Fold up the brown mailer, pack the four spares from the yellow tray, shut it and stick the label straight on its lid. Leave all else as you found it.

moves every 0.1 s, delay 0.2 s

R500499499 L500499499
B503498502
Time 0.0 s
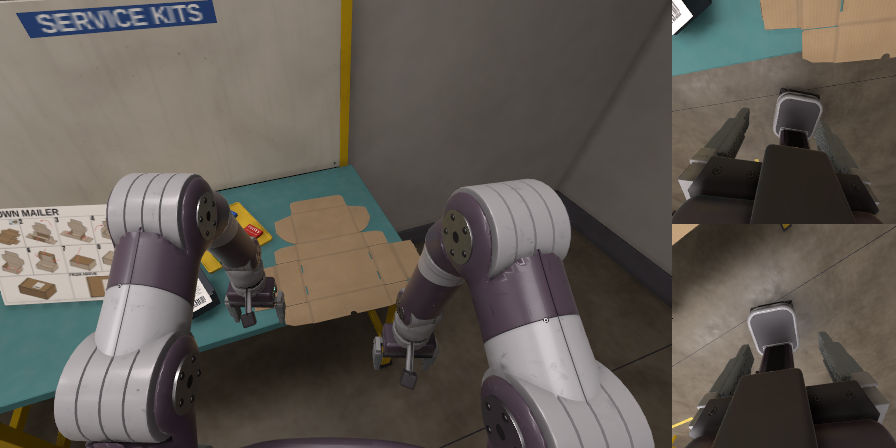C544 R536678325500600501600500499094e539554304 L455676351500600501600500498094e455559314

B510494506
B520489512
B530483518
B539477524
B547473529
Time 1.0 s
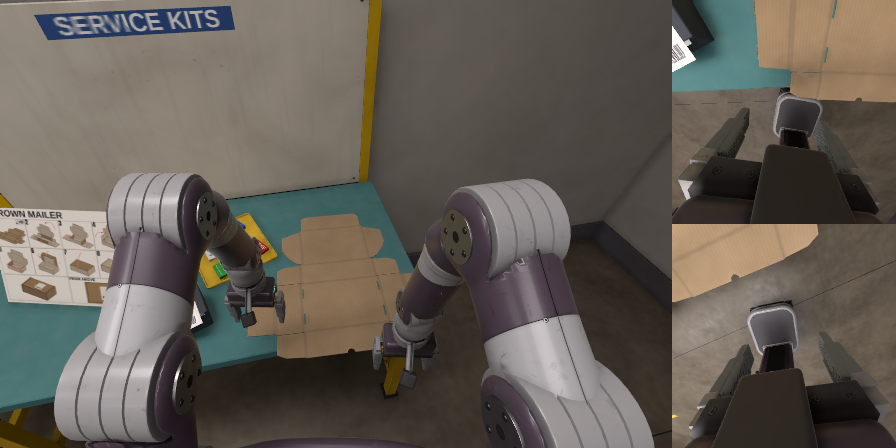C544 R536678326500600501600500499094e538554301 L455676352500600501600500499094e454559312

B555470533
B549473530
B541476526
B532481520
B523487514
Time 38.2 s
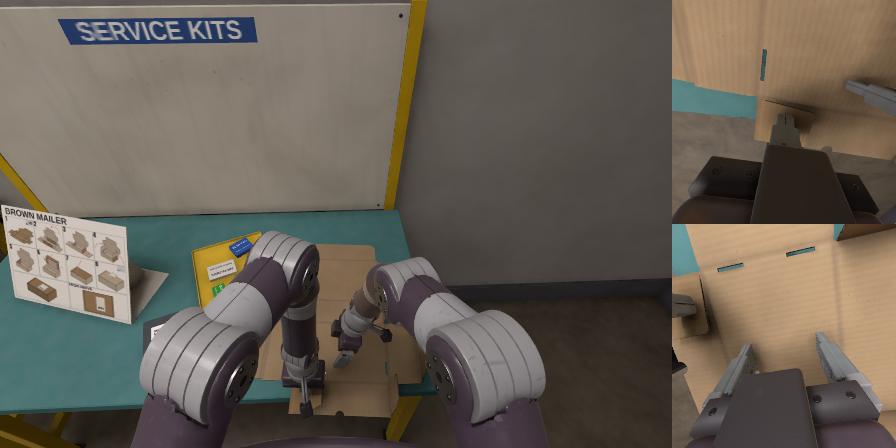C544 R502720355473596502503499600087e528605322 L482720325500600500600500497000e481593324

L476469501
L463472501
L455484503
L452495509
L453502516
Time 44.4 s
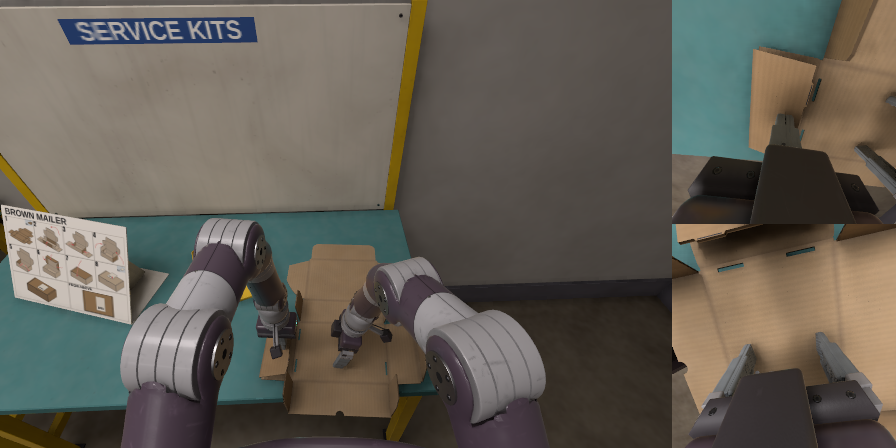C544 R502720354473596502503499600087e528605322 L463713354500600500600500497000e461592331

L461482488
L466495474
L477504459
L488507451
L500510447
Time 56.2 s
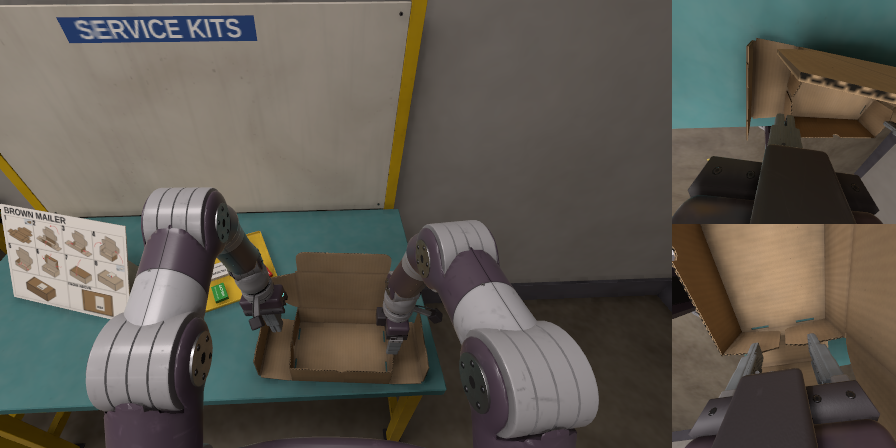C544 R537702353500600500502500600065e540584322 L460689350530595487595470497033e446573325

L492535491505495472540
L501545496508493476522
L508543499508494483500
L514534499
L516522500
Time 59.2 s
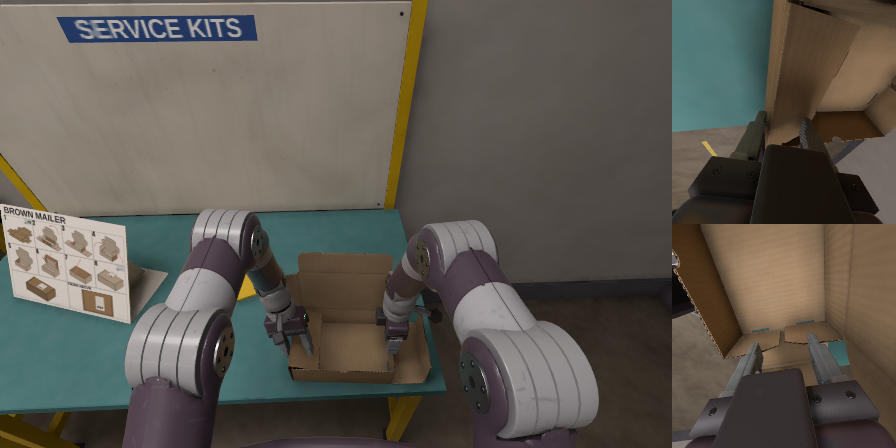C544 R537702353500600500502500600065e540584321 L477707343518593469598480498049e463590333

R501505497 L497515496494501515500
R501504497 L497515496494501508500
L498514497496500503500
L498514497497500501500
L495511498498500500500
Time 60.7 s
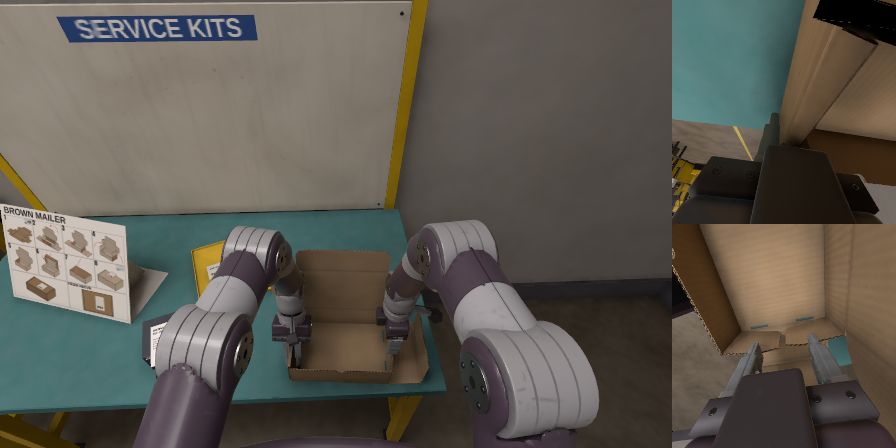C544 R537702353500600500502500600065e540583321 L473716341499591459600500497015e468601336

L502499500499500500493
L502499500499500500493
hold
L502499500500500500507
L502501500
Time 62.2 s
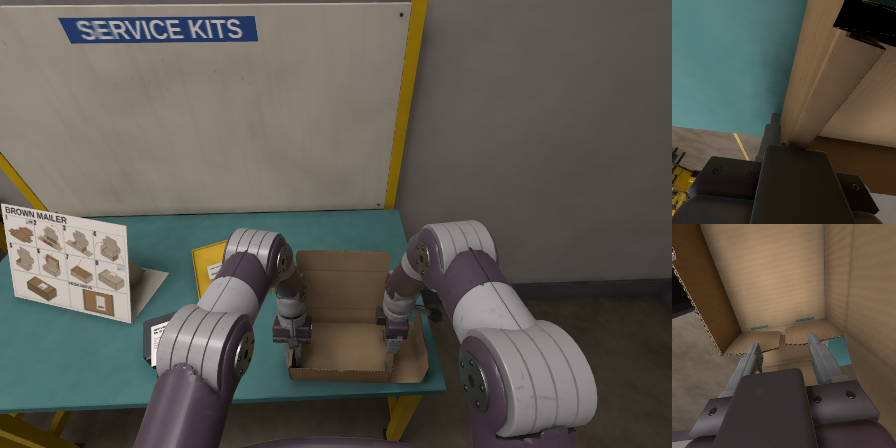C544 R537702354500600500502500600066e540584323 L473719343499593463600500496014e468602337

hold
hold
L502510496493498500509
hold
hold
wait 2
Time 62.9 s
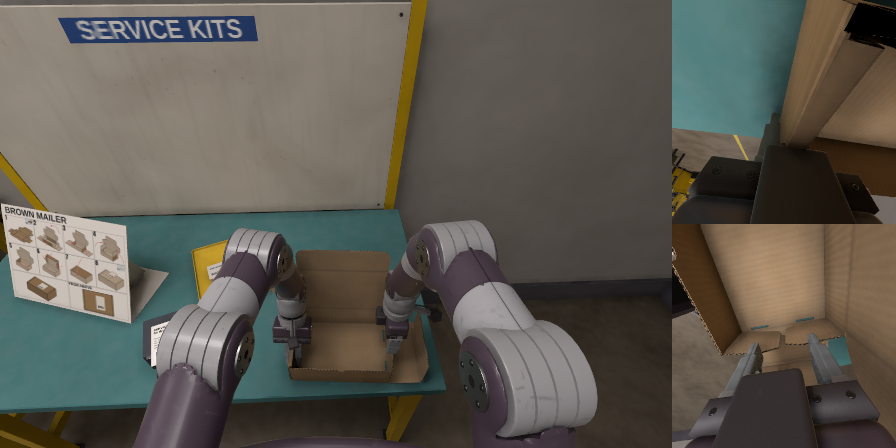C544 R537702354500600500502500600066e540584323 L473719344499593464600500497015e468603337

L501509495492499500509
hold
hold
hold
hold
hold
hold
hold
hold
L501509495
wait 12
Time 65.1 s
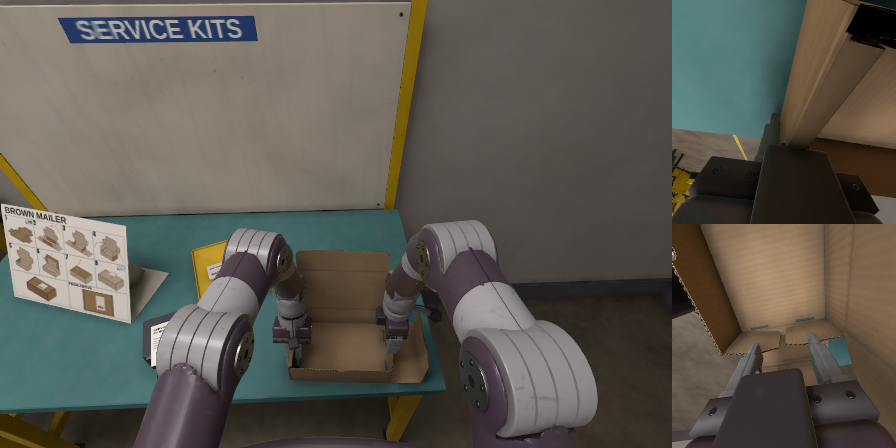C544 R537702354500600500502500600066e540584323 L473719343499593464600500497015e468603337

hold
hold
hold
hold
hold
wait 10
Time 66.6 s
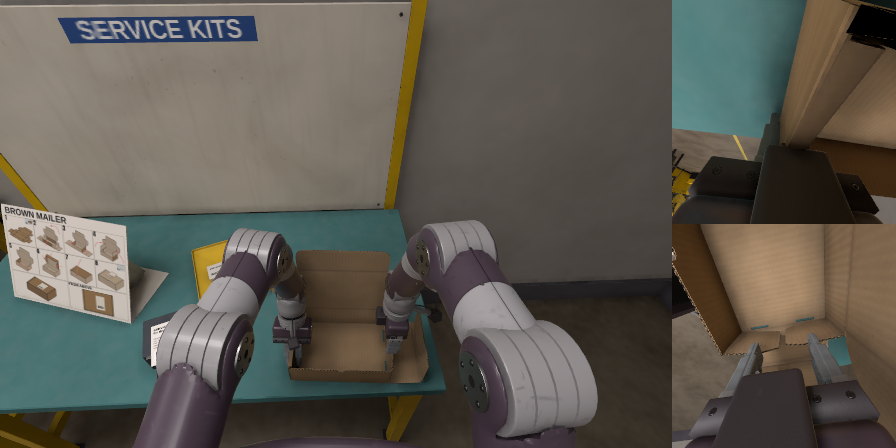C544 R537702354500600500502500600066e540584323 L473719343499593464600500497015e468603337

hold
R503481497496516500500 L501506498496500500490
R506460496491531500500 L501503500499500500500
R510459497489538502500 L501502500499500500493
R513474494488539505512 L501502499499501500493
R516487491487539508500 L500502498498500500493
R517493490487538510506
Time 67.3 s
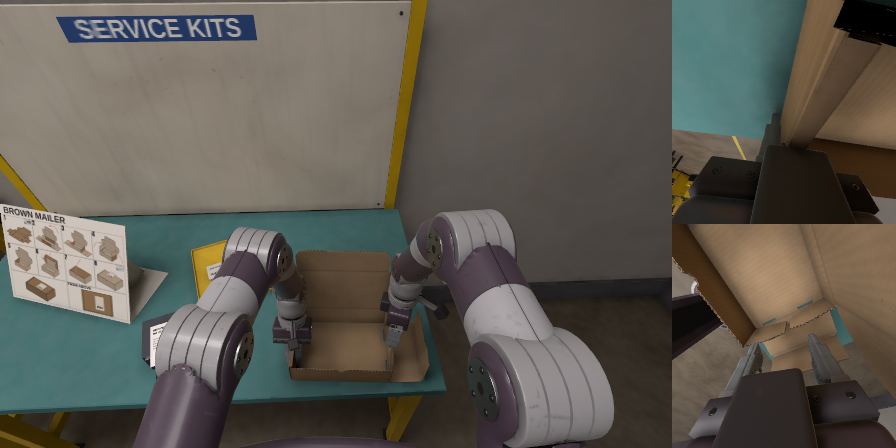C544 R539691352497600491536509593066e543576319 L473719343499594465600500497013e468602335

R518497490487538511500
R518499490487538511507
R518500490488538510500
R516503490489536510503
R512514491493530514500
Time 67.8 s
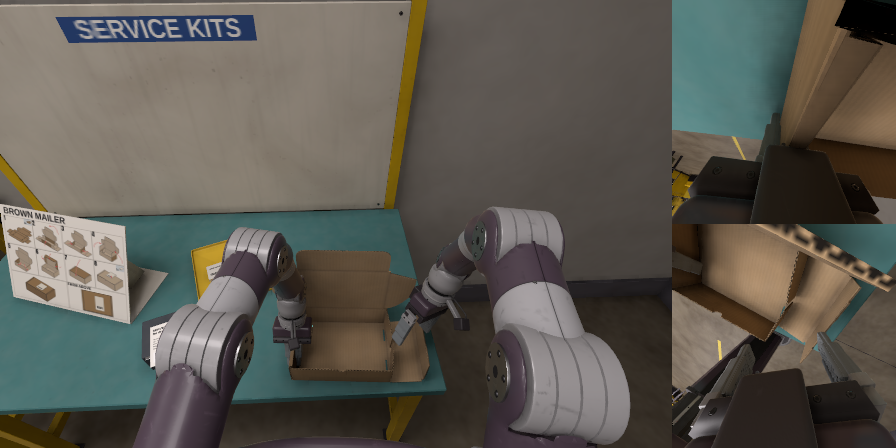C544 R548687347469593480582537544091e559577320 L473719343499594466600500497013e468602335

R507527493498524518500
R501541496504517520500 L500502497498501500500
R494548498508511519500
R488542499507505512500
R484529499
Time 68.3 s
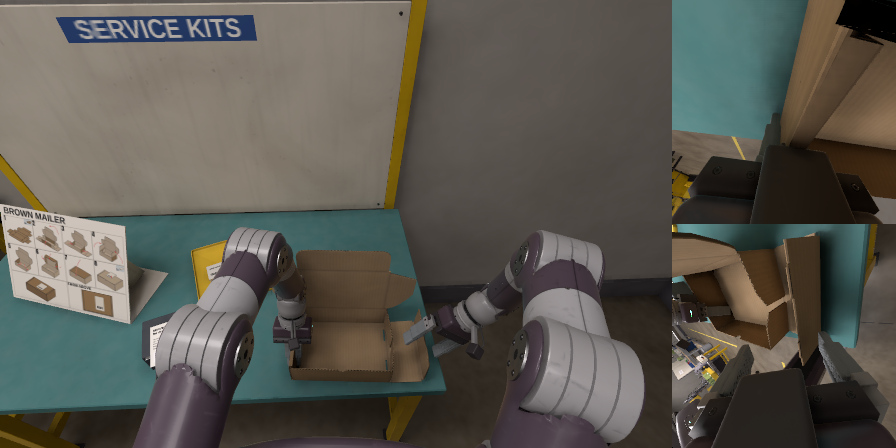C544 R553700343434575496575566496094e579598320 L473719343499594466600500497013e468602335

R484516499
R487506499 L498502497
R491498499501500499500
R492494499
R491487500499499500500
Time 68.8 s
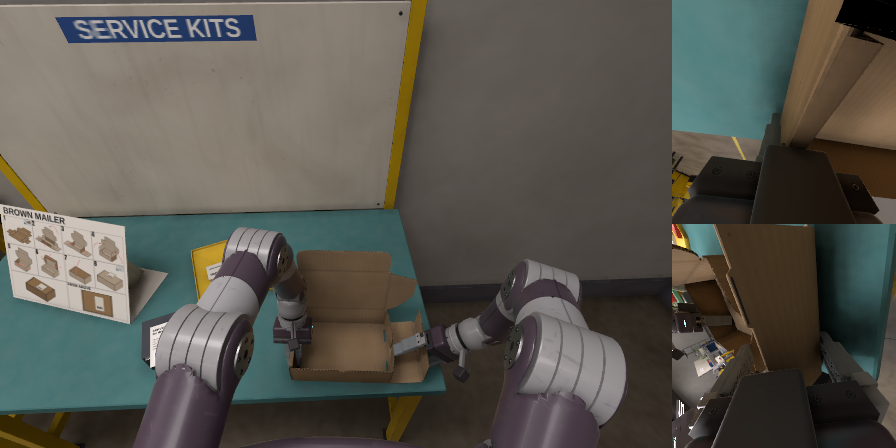C544 R547711343429571501571571497094e578606321 L473719343499594466600500497013e468602335

R489482500498497500500
R486480500498497500500
R485480500498498499500
R482482500498498498500
R480484500498498498500
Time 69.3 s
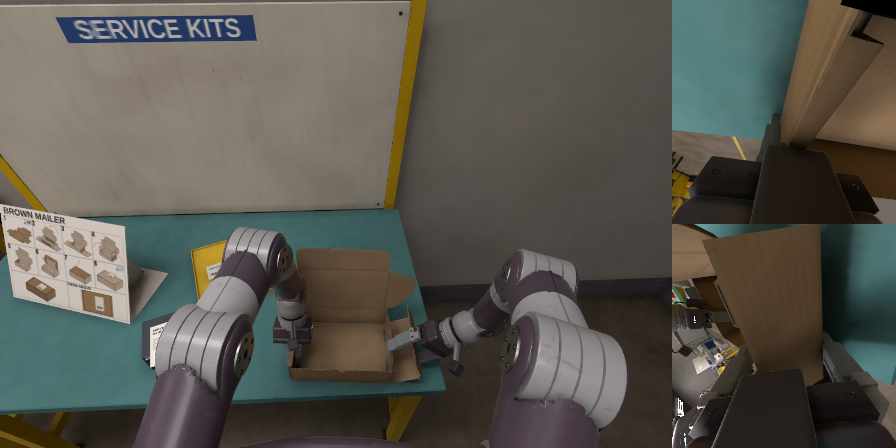C544 R542705343430571498571570498094e574599322 L473719343499594466600500497013e468602335

R478488500498498497500
R478491500498498497500
R479495500498498497500
R482497500498498498482
R491502499497497497500
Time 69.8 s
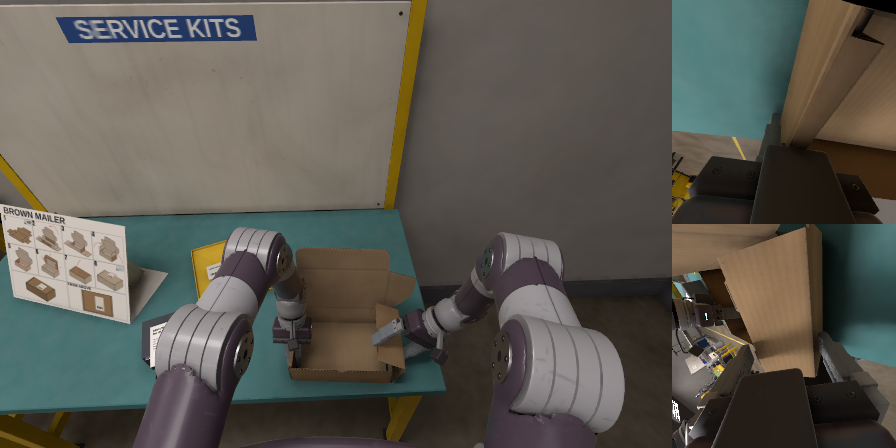C544 R532698343434575493575566498094e564591322 L473719343499594466600500497013e468602335

R500506499495496496475
R502510498495496492500
R500511497495496488492
R500511497495497485500
R498511496495497484496
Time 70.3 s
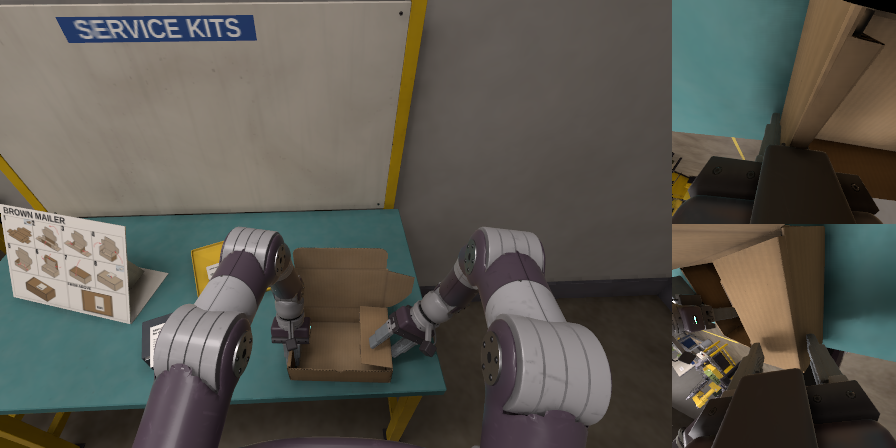C544 R531700343445582484584555497056e557589325 L472719343500594466600499497013e467601335

R498510495494497483500
R498512495493497483497
R499514495492497483500
R499515494492498483496
R501515494492498483500
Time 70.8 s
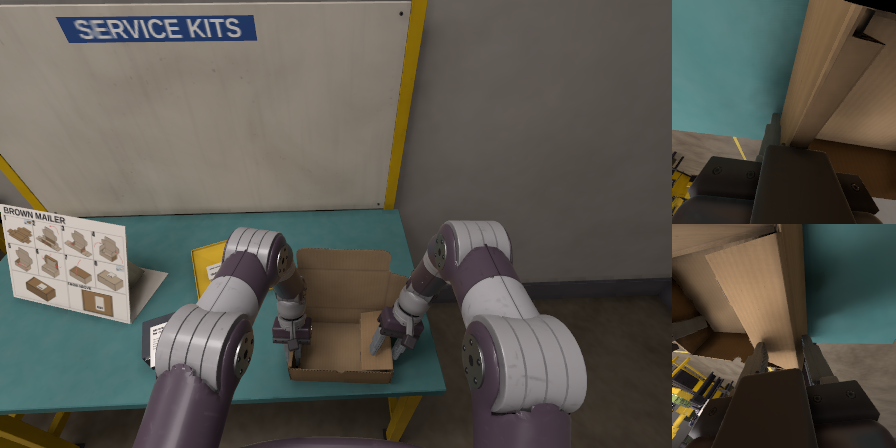C544 R531705343475593473597525497049e545590328 L472719343498594466600500497013e468602335

R501517494492499484500
R501516495494499490500
R501516496495499497500
R501515497496500500500
R502514497497500500500
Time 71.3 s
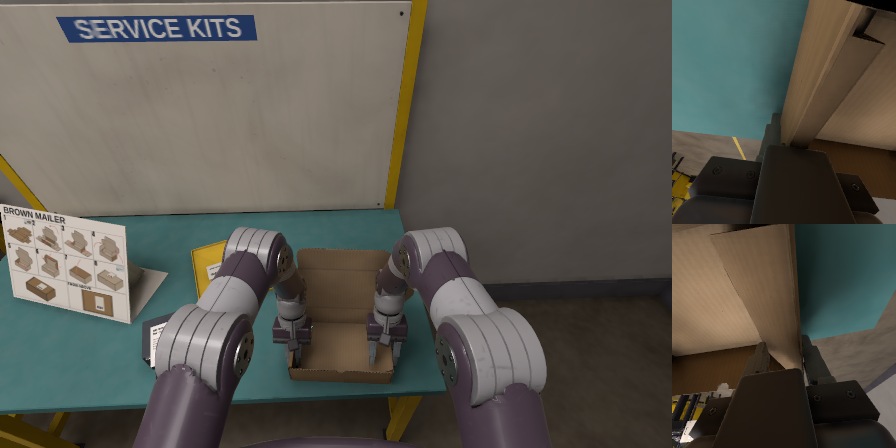C544 R532711341499592462600500497046e537597331 L473719343499594466600500497013e468601335

R507509498
R511504498500500500488
R511502498
R507500499499502501478
R504500498
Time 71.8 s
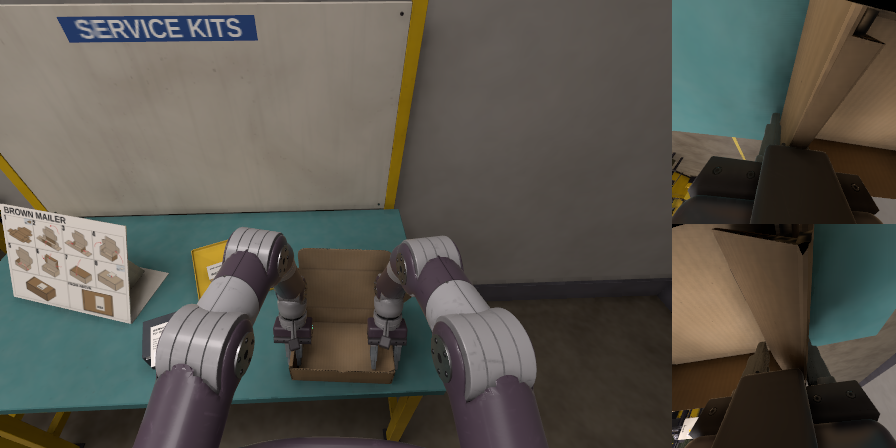C544 R534716340500591458600499499040e538603332 L474719343499594466600500496013e469602335

R500499498497502500490
R500498498497501500490
R499498498498500500491
R499498499498500499492
R498499499499500499492
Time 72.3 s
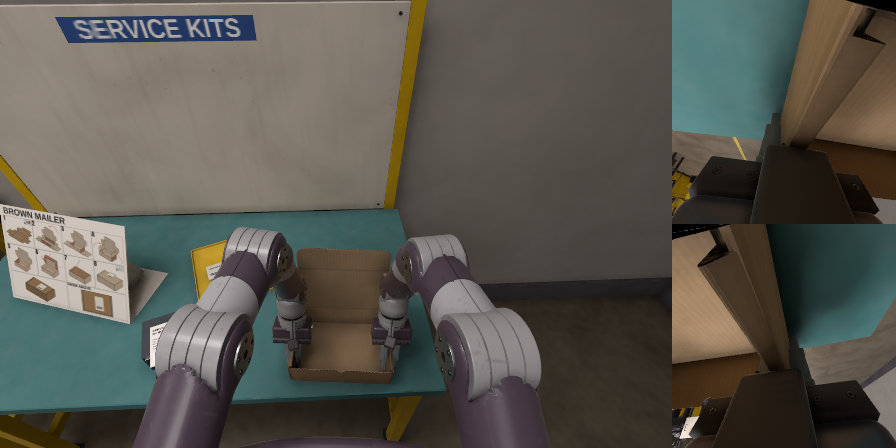C544 R535715340498591459600501498016e539602332 L472719343498594466600500496013e468601335

R498499499499500500493
R498499499499500500493
hold
hold
hold
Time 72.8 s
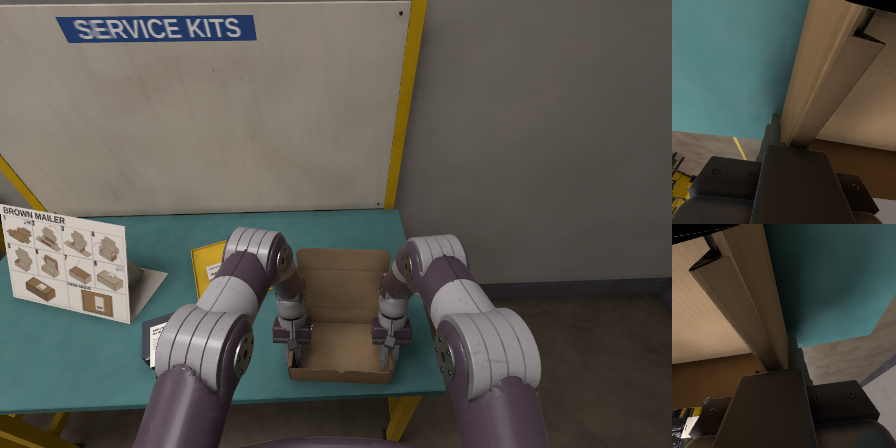C544 R535715340499591458600500497014e539602332 L472719343499594466600500496013e468601335

hold
R498500499499499501507
R499503499
R500506499
R500509499
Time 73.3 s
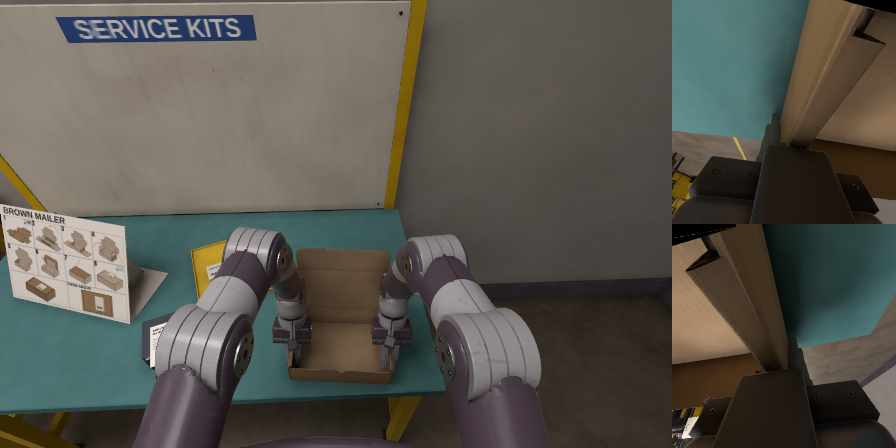C544 R535715340499591458600500497014e539602332 L472719343499594466600500496013e468601335

R500512499
R500514499499500500507
R500515499
R499514498
R499514497
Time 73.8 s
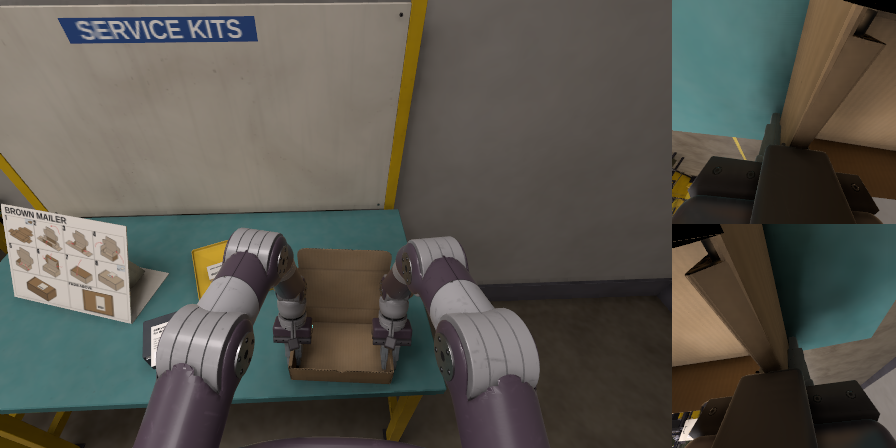C544 R536717342499592460600500498015e540603334 L473720344499594466600500496013e468602337

hold
hold
hold
hold
hold
hold
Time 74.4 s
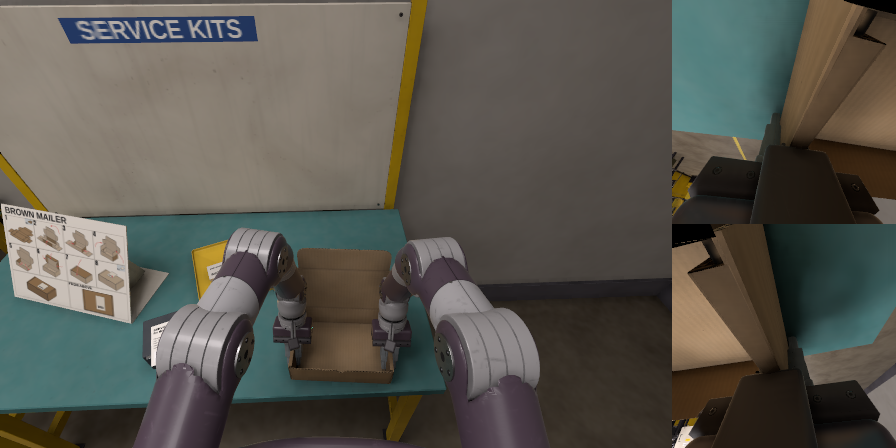C544 R536718342500593464600500498014e539603333 L473719344499594466600500496013e468602337

R499509495492501501521 L501501498498500500522
R499504495 L501499498
R499499495 L500497498
R500499495 L500498498498500500500
R500497497495500500505 L500495499499500500505
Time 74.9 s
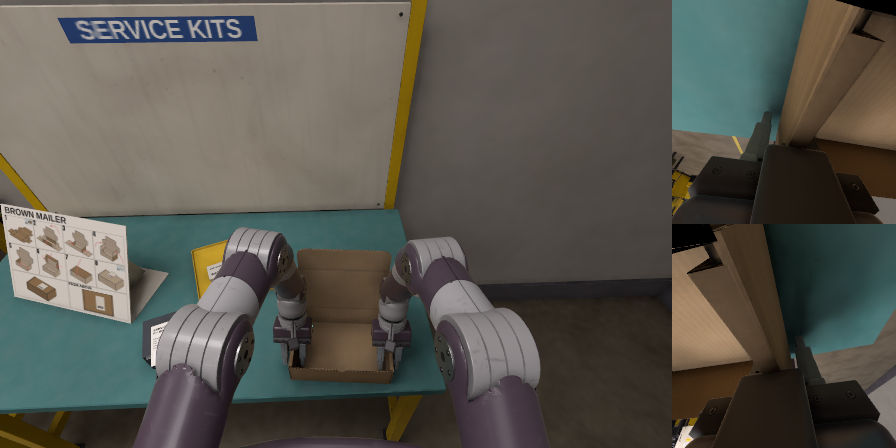C544 R535718342499593463600500498035e539603333 L473719344499594466600500497035e468602336

R501480501503500499500 L500477500503500500500
R501460504512500499504 L499457502509499500505
R502446505518500499500 L498446502516499499500
R506446503519499500506 L493447501519501499508
R520454503516494500500 L476460502515505499500
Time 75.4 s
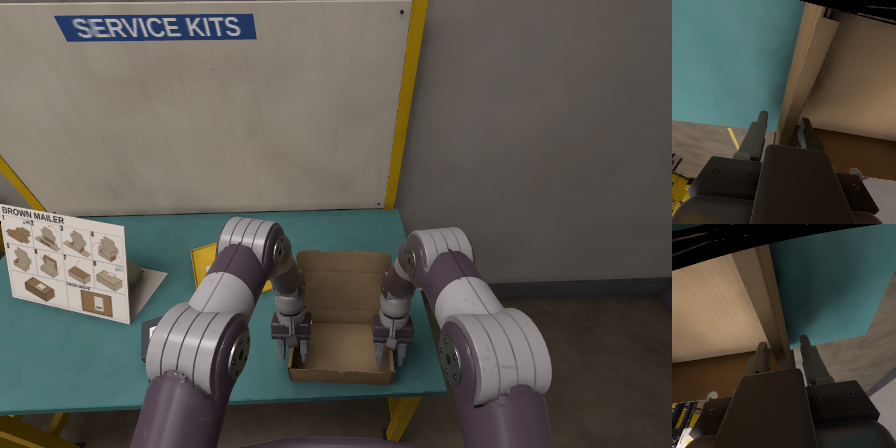C545 R535709341499595469600500497044e539593328 L473710342499595470600500497045e468591331

R535464504511488501505 L459476503508510499508
R545472504506485501500 L449487504503513499500
R549476503505484500505 L445492504502513500508
R551478501505483500500 L444493502502513500500
R548479500504484500500 L444493501502513500507
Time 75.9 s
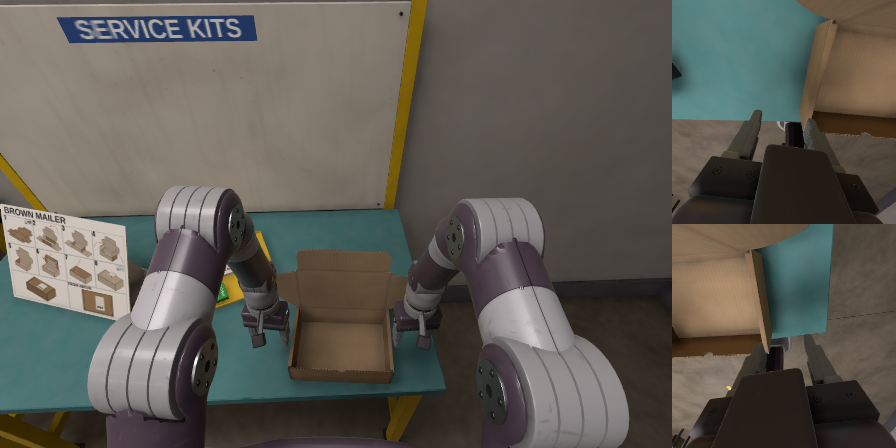C544 R548687344499600494599502512055e548568316 L458692345500600492599499485061e457570323

R531486500502490500500 L444492501503513500500
R512495500 L444493502503513500508
R502500500500499499500 L443494503502513500500
L443494503502513500508
L443493502502513500500
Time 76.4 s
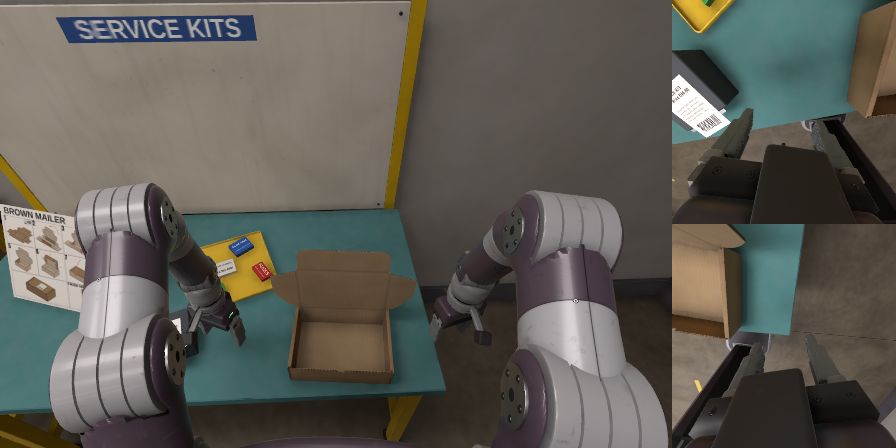C544 R566679344499600499595501532060e559563310 L426688346500600497592498461084e433568318

R501499499 L448493501502512501500
L466495500502507501500
L487498499501503501500
R501500499
hold
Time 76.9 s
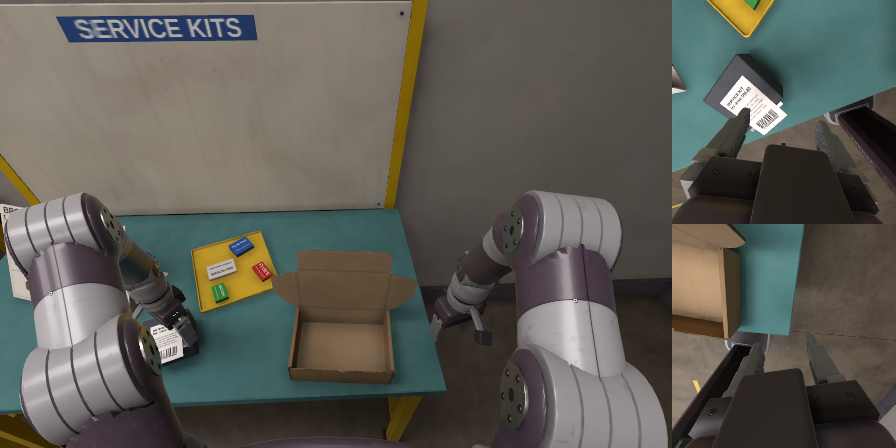C544 R567679344500600500595500532060e560562310 L404685347501600500583499445092e423569314

hold
hold
R500499498
R501499497 L500499498
hold
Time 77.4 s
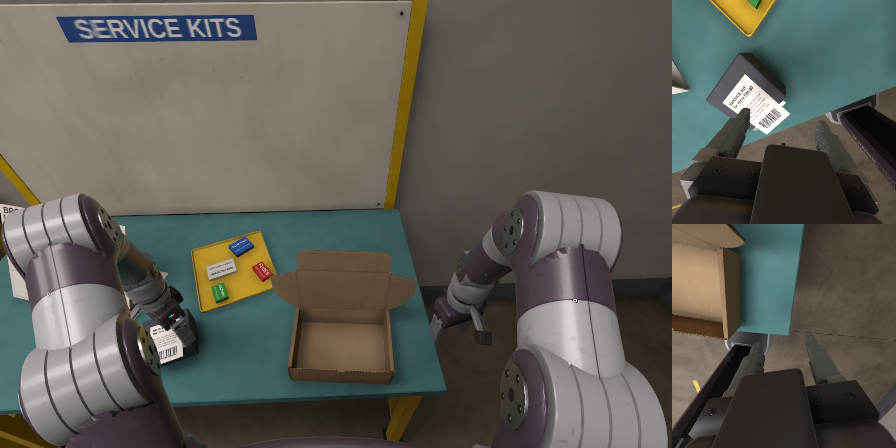C544 R567679344500600499595500532060e559562310 L403685347500600500583500444092e422569314

hold
R500500499
hold
B501503497
B502510487
B505521472
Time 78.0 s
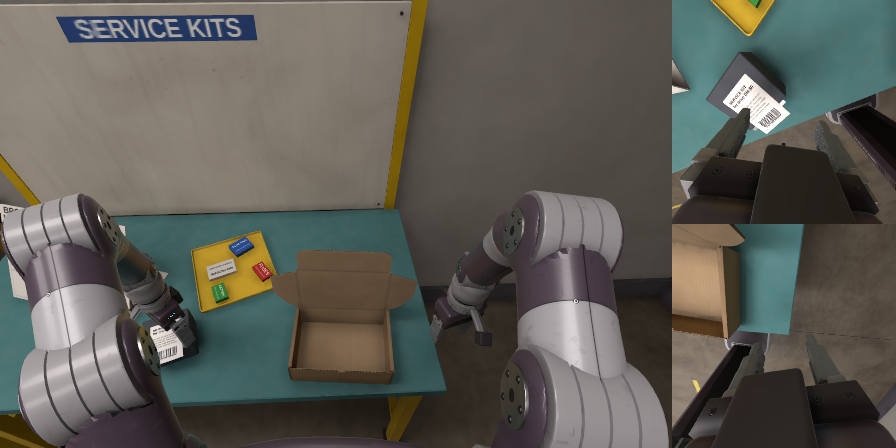C544 R567679344500600499595500532060e559562310 L403685347500600500583500444092e422569314

B508533458
B511543446
B513550436
B516555428
B517558424
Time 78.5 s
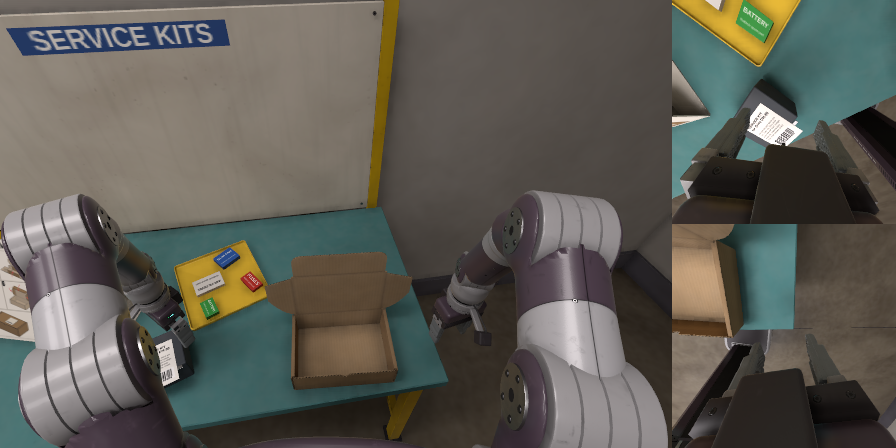C544 R566679344500600499595501532060e560562311 L403685347500600500583500444092e422569312

B517559424
B516557427
B515553432
B512546440
B509537452
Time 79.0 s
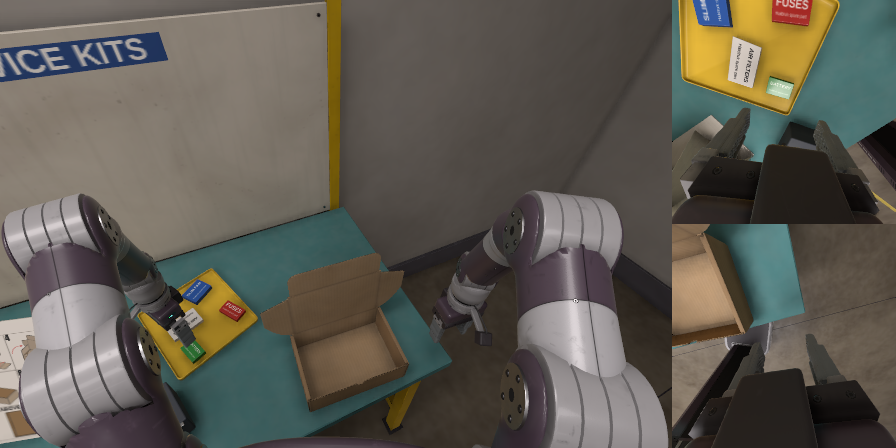C544 R567679344500600499595500532060e560562310 L404685347500600500583500444092e423569314

B507527465
B504515480
hold
hold
hold
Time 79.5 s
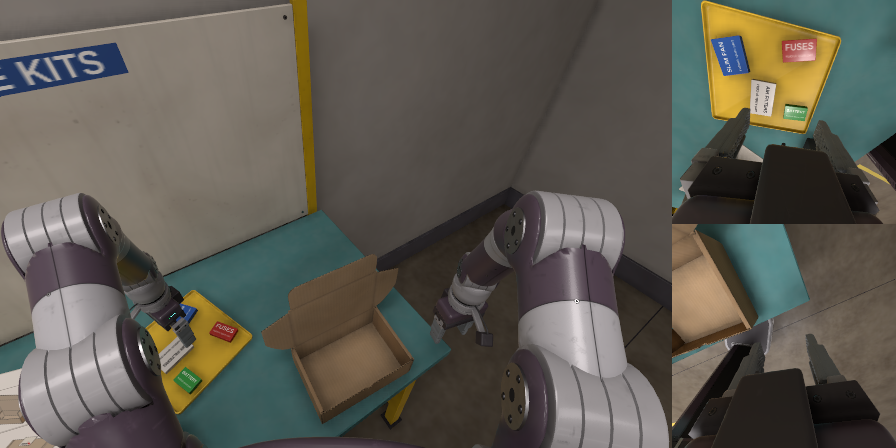C544 R568679343500600499595500532060e561562309 L404685346500600500583500444092e424568313

hold
hold
hold
hold
hold
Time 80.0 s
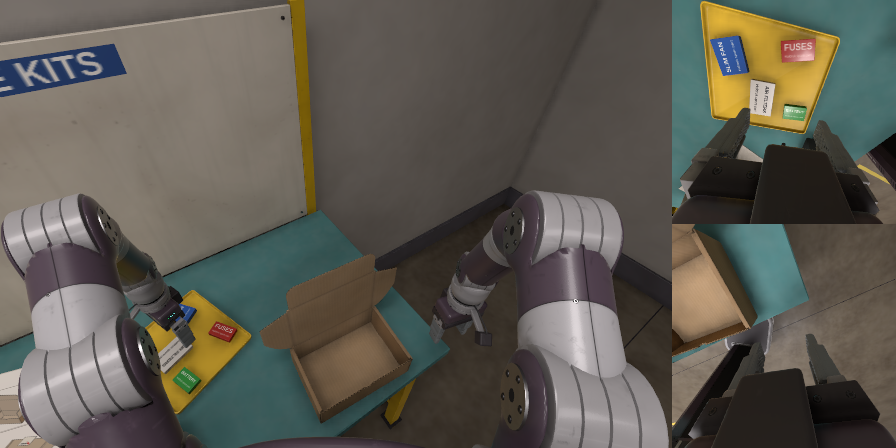C544 R567679344500600499595500532060e560562310 L403685347500600500583500444092e422569314

hold
hold
hold
L486517501
L472534503
L465543503
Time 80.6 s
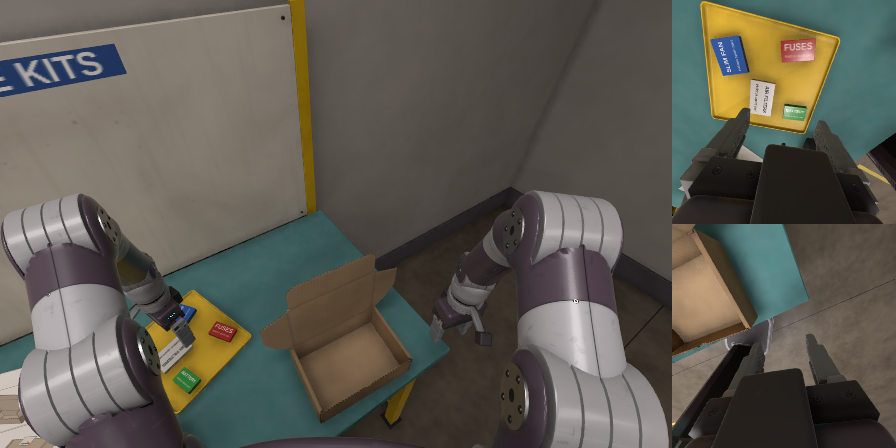C544 R567679344500600499595500532060e559562310 L403685347500600500583500444092e422569314

L466540503
L478525501
L492508500
hold
hold
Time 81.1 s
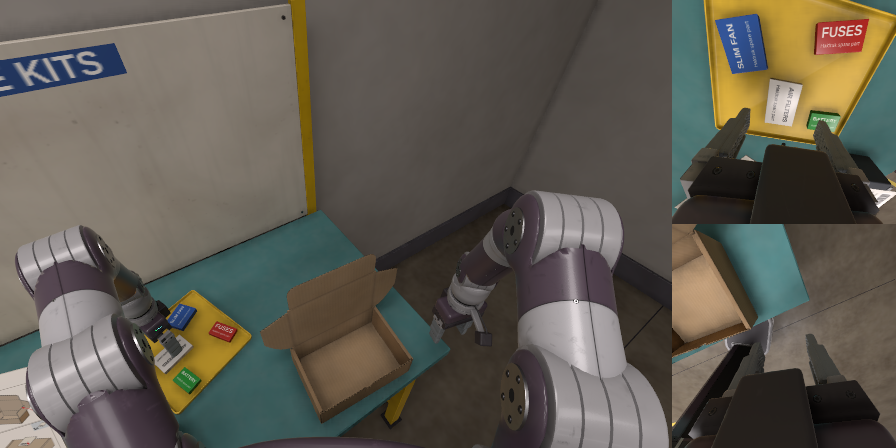C544 R567679344500600499595500532060e560562309 L389703348501600499583499444092e411587318

hold
hold
hold
hold
hold
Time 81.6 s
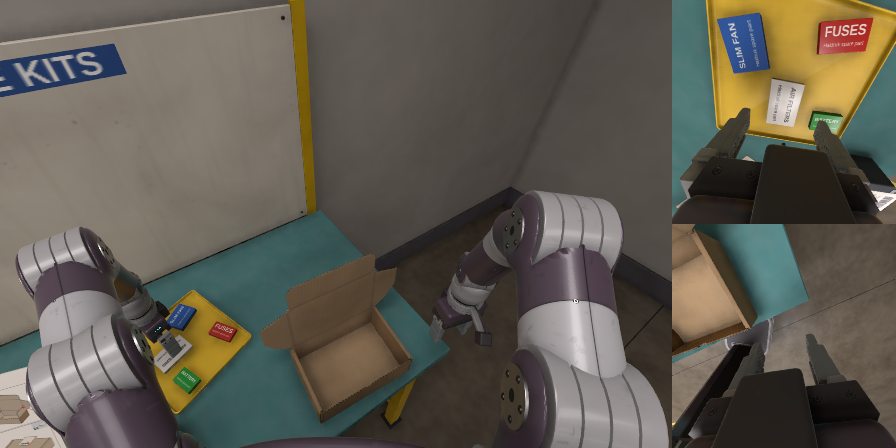C544 R567679344500600499595500532060e559562310 L389703348500600500583500444092e411587318

hold
hold
L501498500
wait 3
L501511499500500500496
L501524499500500500492
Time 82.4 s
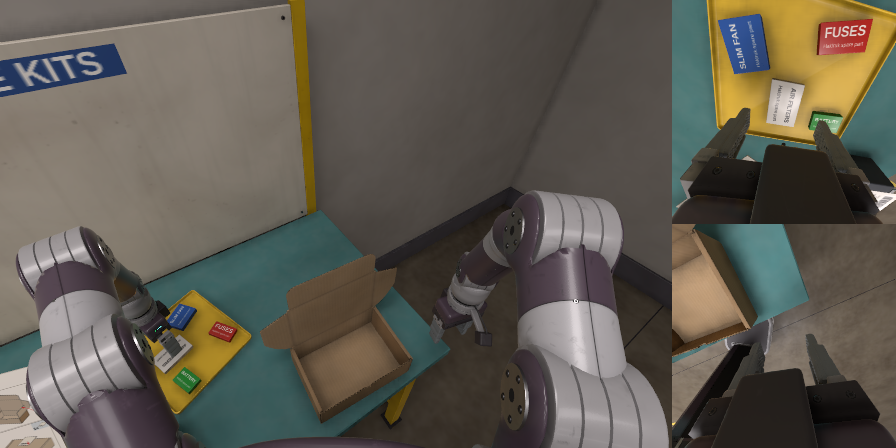C544 R567679344500600499595500532060e559562310 L389703349500600500583500444092e411587318

L502530499
L501529500
L501525500
L501519499
L501510499
